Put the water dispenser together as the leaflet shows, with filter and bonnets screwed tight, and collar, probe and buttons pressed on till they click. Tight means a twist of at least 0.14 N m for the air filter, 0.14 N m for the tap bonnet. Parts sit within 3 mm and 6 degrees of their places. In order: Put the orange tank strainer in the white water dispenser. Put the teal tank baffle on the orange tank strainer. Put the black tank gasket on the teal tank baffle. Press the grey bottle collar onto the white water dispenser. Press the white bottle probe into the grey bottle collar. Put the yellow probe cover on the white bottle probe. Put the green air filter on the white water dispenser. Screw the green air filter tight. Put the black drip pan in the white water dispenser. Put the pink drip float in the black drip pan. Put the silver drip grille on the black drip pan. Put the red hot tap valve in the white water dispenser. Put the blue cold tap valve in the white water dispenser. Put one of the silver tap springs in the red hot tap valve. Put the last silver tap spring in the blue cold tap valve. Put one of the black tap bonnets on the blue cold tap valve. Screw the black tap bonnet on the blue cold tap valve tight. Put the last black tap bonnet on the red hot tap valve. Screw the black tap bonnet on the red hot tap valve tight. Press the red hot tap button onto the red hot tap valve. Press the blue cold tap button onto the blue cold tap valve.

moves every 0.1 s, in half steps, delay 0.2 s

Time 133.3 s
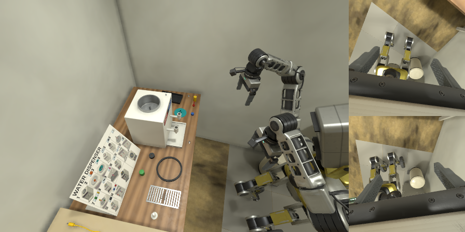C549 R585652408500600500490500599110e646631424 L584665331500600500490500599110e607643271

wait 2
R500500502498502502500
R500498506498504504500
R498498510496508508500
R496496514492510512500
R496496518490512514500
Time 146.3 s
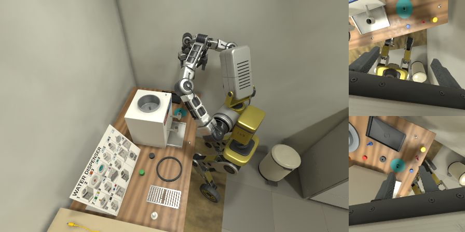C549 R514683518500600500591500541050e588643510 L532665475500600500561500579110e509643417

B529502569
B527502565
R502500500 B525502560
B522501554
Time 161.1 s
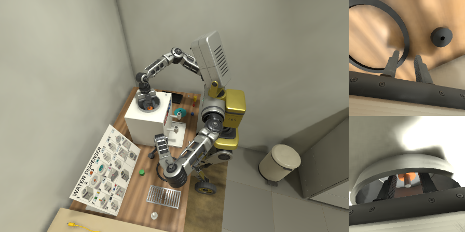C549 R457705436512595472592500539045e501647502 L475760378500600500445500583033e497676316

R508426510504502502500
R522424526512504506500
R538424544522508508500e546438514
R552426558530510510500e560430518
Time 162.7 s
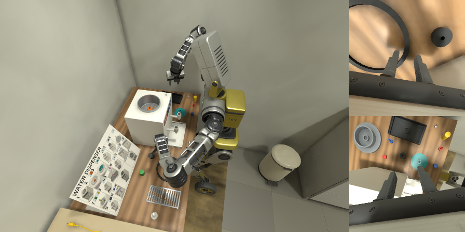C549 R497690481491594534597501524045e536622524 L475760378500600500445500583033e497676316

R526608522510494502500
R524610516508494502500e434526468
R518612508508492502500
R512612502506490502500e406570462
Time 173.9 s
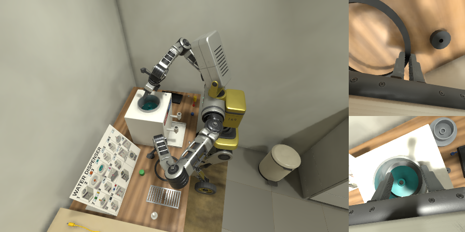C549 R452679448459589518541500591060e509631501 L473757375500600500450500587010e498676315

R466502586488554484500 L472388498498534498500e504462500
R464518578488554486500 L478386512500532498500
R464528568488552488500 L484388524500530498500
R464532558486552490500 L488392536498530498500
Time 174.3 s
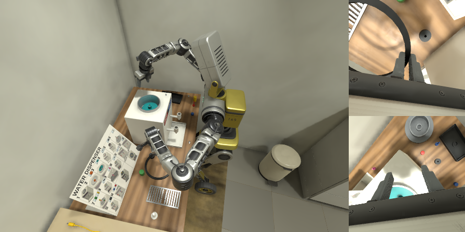C549 R445676468480596521573500568060e509634505 L467732373501600501474499597010e504669311

R464538548484552492500 L490394548498528500500
R464542542484552496500 L494398556500526500500e466444546
R466544536484554496500 L496402564500524498500e466440552
R466542530482554498500 L498408572500524500500e466444560
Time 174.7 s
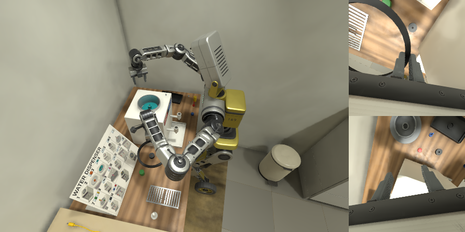C549 R437684481495599515594500533060e504641505 L464708381502600500496500600010e499660317

R464544524482552500500 L500416578500522500500e466448568
R464544520482552502500 L502420584500520500500e470448576
R466544516482552504500 L504428592500518500500e472450584
R466544516482552506500 L504438598500516502500e476456590
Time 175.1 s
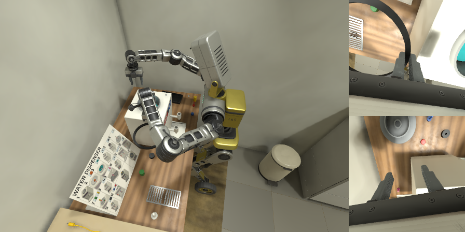C549 R430693487500600502600500492060e499650503 L464688398502600500513500599010e491647330

R464542514484552508500 L504450604502516502500e478462596
R464542512484552508500 L502464610502514502500e482470602
R464542510484554510500 L500482614500512502500e484482606
R464542510486554512500 L500500614500512502500e488492606
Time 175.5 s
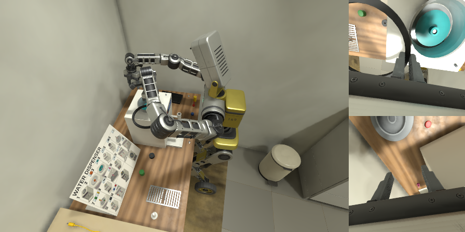C549 R421704490493599488586500449060e496659503 L465674423501600500527500596010e484636356

R464540508488552514500 L498524612502512502500e490504600
R466540506490552514500 L494542602502510502500e492516592
R466540506490554514500 L492550578502508502500
R466538506492552516500 L492544554
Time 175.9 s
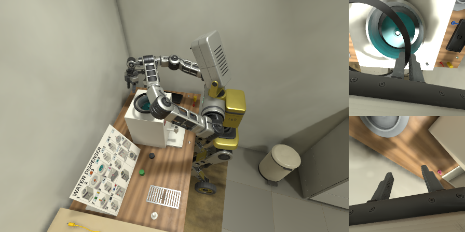C549 R414712492480597484562500422060e497662507 L465677445501600500535500594010e482635374

R472530504494542514500 L494526526502502502500
R480522504494530512500
R490512504498518506500
R496504500500506502500
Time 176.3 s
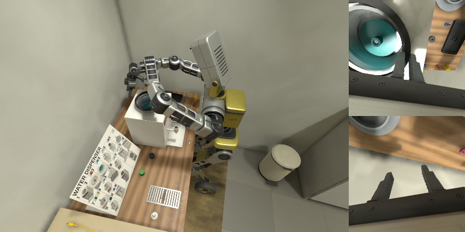C549 R407720493465593488532500405060e498665511 L464684455500600501538500592010e481639386

hold
hold
hold
L502504500498500500500
L504506498496500500500
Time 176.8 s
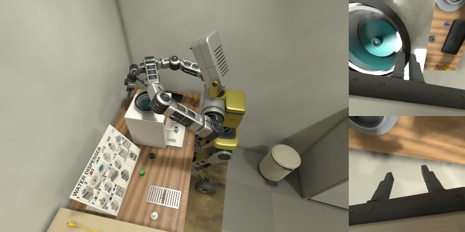C549 R406721493462592490527500404060e498666512 L463684455500600501538499592010e481639385

L504510498
L502510500
L500510500
L500510500
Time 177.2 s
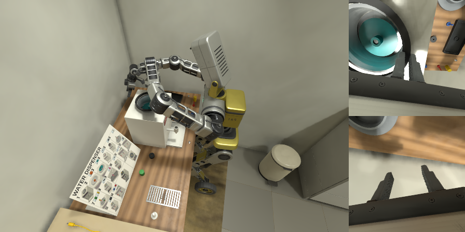C549 R406721493462592490527500404060e498666512 L464686455500600499538501592010e481640386

L500512500
L500508500
hold
R500500500
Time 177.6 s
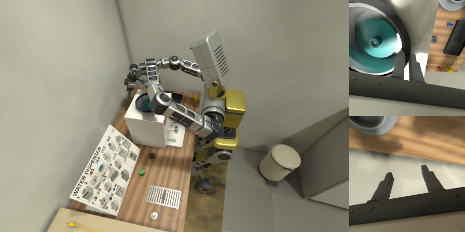C549 R406721493462592490527500404060e498666512 L464688455499600499538501592010e480641385

hold
R500500500500500500492 L500502500500500498514
R506504502500494496500 L500502500500500498512
R514512506502482492500
R522518512506470488500
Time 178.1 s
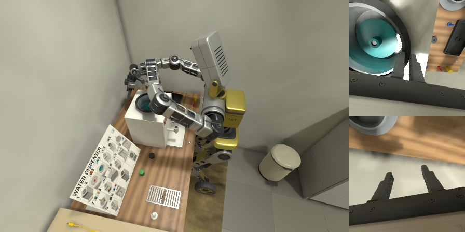C549 R407721493462592490527500404060e498666512 L464688455500600499538501593024e480641385

R528524518508460484500
R532528520510454482500 L500490500
R532528522512452482500 L500472500
R532528526514452482500 L490468474502494504500
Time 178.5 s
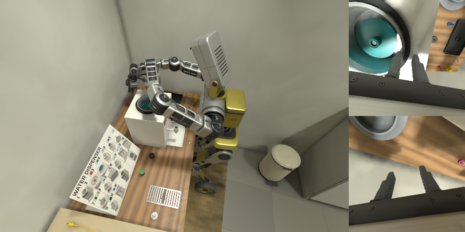C549 R411725496473595487547501412052e497668511 L464689455500600499538501592022e480641385

R528526528514452484500 L472478434506484510528
R526526528516452486500 L460488404506478512500e502486400
R524526530518452488500 L460490396504476512500e508488398
R524528532518452490500 L460490396502474510500e512496404
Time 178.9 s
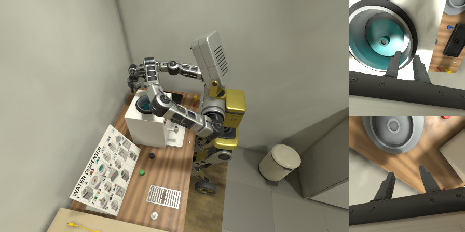C549 R418731502491599489575500434052e495673506 L461683448496600501533500594042e481639378

R522528532518450492500 L460494394502474508500e516504410
R520528532518450494500 L458498394500472506500e518508418
R516528532518452496500 L458504394498468504500e518512426
R514530530520452498500 L458514396498466500500e516518434
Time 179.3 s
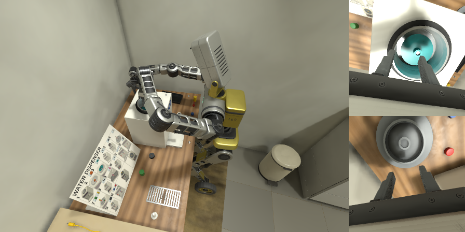C549 R423737508500600501594500467052e495676505 L452681425488599502514499599050e483638356

R512534528520452498500 L458524398500464498500e514524440
R508534526518452500500 L458536402500460494500e512528448
R506536520518452502500e512492526 L460548408500458492500e508532458
R504532514516458504500 L460558416502458490500e504534466
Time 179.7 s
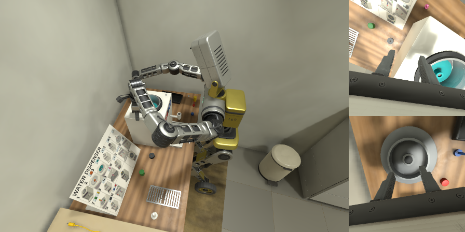C549 R426744515499599516600500504052e497675512 L443684402487599499488499599050e487642341

R500526508512468504500 L460566422504456488500
R498518504506480502500 L464564436504460490500
R500508502 L474556454504470492500
L484534474504482496500
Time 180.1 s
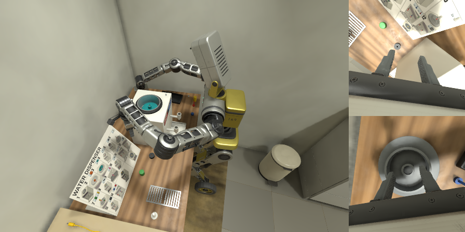C549 R427751518490596526594500535052e499674516 L434697382496600498456500590050e488649333

R500500500500500502500 L494514490502492498500
R500500500
hold
hold
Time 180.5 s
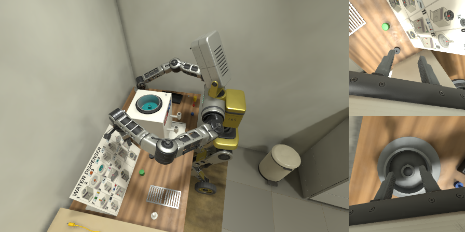C549 R427752519488596527592500539052e500674517 L430705376500600501443500582050e487654331

R500506498
R500518498
R498526498
R498528498
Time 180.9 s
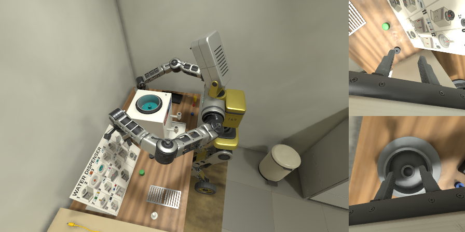C549 R427753519488596527592500539052e500675517 L430705376500600500443500582050e487654331

R500528498
R500528500
R500524502
R500520500
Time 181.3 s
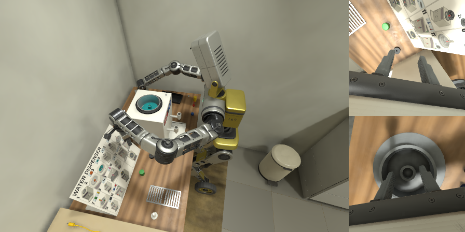C549 R427759518488596527592500539052e499679515 L430705376500600500443500582050e487654331

R500510500
R500504500
hold
R500500500500500498460
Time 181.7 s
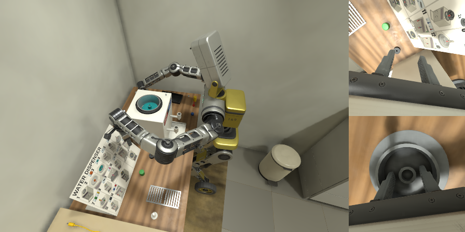C549 R427763518488596527592500539052e498681514 L430705376500600500443500582050e487654331

R500500498500500498460
R500500498500500500462
hold
hold
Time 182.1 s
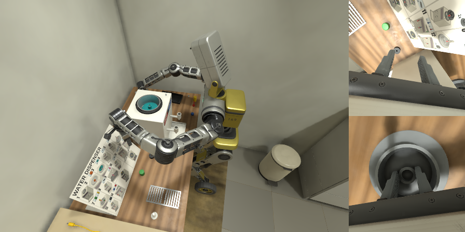C549 R427763518489596527592500539034e498682514 L430705376500600500443500582050e487654331

hold
R500486502
R500464504
R502430506502502502500
R508400506
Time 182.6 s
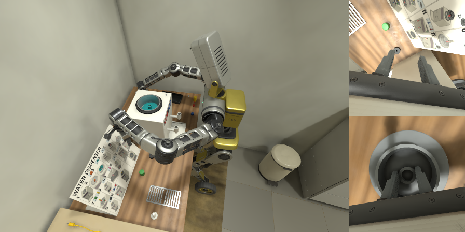C549 R427762518489596527592500539034e498681514 L430705376500600500443500582050e487654331

R512386504
R514384500
R514384494500498498500
R516382486e524432506
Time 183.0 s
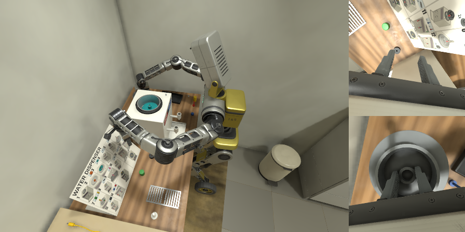C549 R428742519488595528592501538034e502668520 L430705376500600500443500582050e487654331

R518384480502496500500
R520388472502492500500
R522392462500488500500
R522394456500486500500
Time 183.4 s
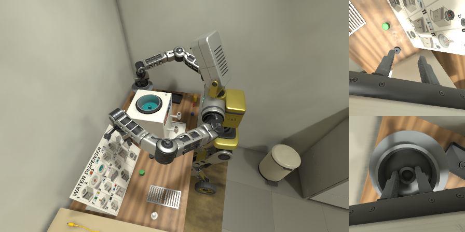C549 R432717517488595528592500540034e507654522 L430705376500600500443500582050e487654331

R524400446500484500500
R526406436500482498500
R526414426500478498500e514454472
R528424414500474500500
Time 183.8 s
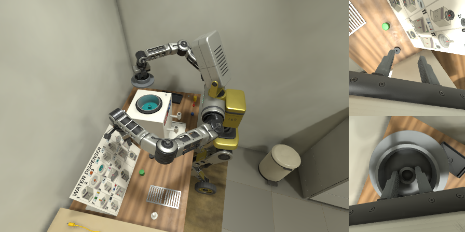C549 R437693507484595527587500550034e512643521 L430705376500600500443500582050e487654331

R530438406500472500500
R528452400500468500500
R528466394500466500500
R528480388498464498500
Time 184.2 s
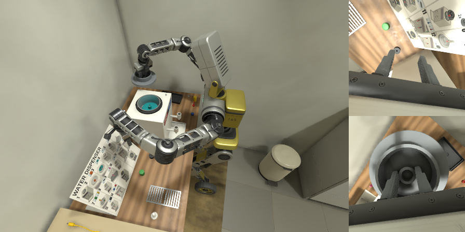C549 R443676489480595524576500565034e514634515 L430705376500600500443500582050e487654331

R528498386498460498500e490486460
R526512384498458498500
R524522386500458500500
R522532392500458500500
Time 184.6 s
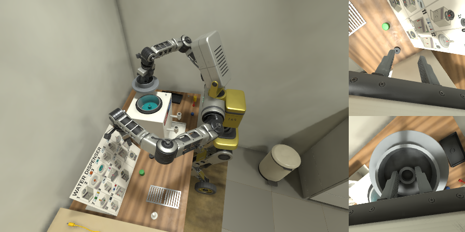C549 R450672464475595517554500584034e513630507 L430705376500600500443500582050e487654331

R518532412498462498500
R512526436498472498500
R506516466500486500500
R502504490500496500500
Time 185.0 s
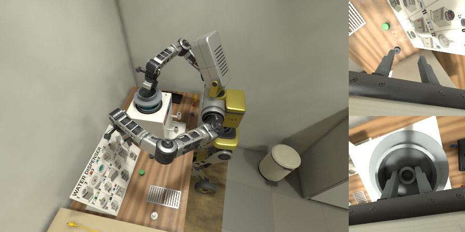C549 R455678441472596508526499597034e508631498 L430705376500600500443500582050e487654331

hold
hold
hold
R498500502
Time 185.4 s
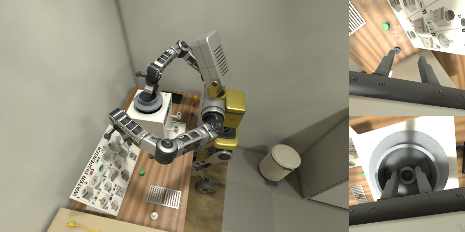C549 R455680437472596506519500598034e507632496 L430705376500600500443500582050e487654331

R498504504
R500506504
R500508500
R500510500
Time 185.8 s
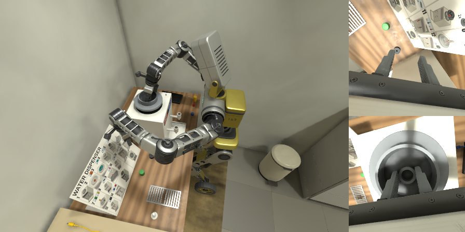C549 R455681437472596506519500598034e507633496 L430705376500600500443500582050e487654331

R500512500
R500512502
R500510500
R500510500e504496500
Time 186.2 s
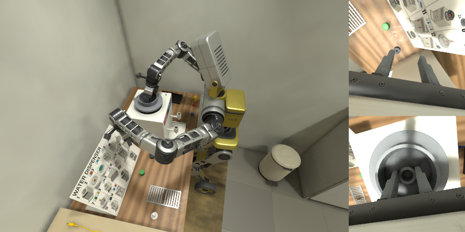C549 R455683437472596506519500598034e507633496 L430705376500600500443500582050e487654331

R500510500e504496502
R500508502500500502500
R500512502
R500514502
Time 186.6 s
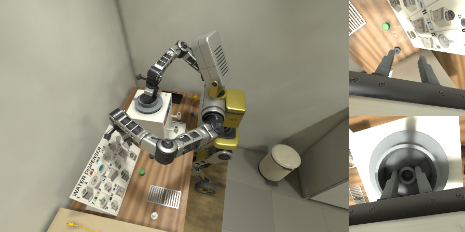C549 R455685437471596506519500598034e507633496 L430705376500600500443500582050e487654331

hold
hold
R498500500500500500500
hold
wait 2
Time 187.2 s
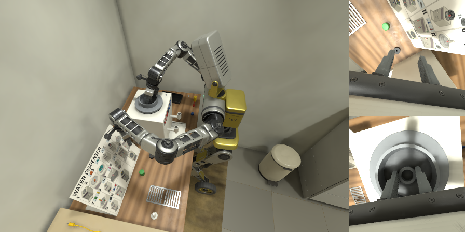C549 R455686437470595505520501598034e507633497 L430705376500600500443500582050e487654331

R500500500
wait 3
R500500500500500500514
hold
hold
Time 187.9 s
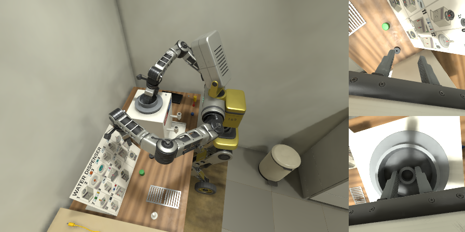C549 R455686437470595505520501598034e507633497 L430705376500600500443500582050e487654331

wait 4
R500494502502500498500
R500486502
R500468500
R500450500
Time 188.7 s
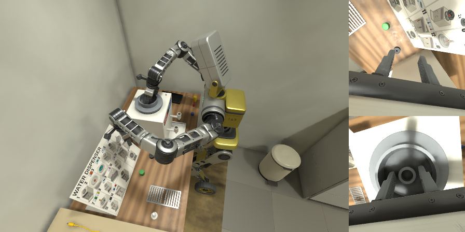C549 R455685437471595506520500598048e507633496 L430705376500600500443500582050e487654331

R500432500500498504500
R498424500502498506505
R498432500502500506500
R498452500502500504496
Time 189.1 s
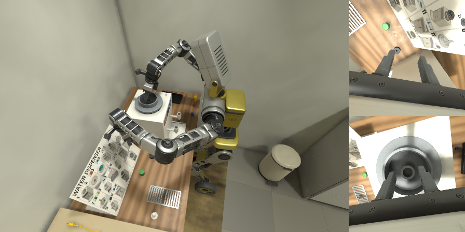C549 R455675437470595506519500598048e509630495 L430705376500600500443500582050e487654331

R498474502
R500492500
hold
hold
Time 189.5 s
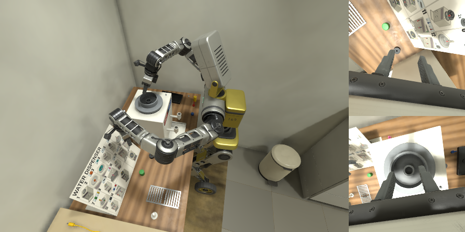C549 R455663437467594507519499598050e511627493 L430705376500600500443500582050e487654331

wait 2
B497500500
B488500500
B475500500
B462500500
